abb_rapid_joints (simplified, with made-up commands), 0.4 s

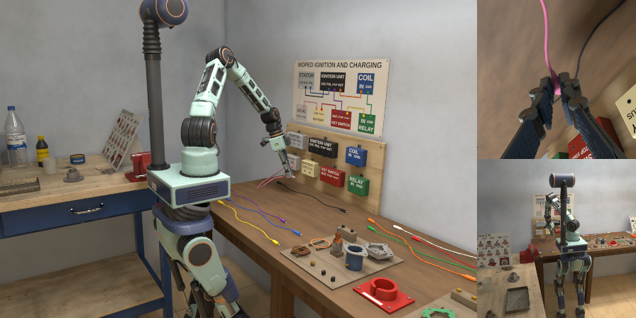R joints -48 41 -34 108 4 30 68, 531 102 108, 22 -26 -94, 76 65 -1, 11. Torso joints 406. Base. Camera -521 -1186 599, 50 83 -25, 86 -52 0
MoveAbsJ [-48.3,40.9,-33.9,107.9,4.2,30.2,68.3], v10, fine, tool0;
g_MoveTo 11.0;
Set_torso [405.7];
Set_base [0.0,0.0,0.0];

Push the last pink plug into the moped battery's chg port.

MoveAbsJ [-35.6,37.1,-20.0,106.9,-1.7,22.5,41.9], v150, fine, tool0;
g_MoveTo 0.0;
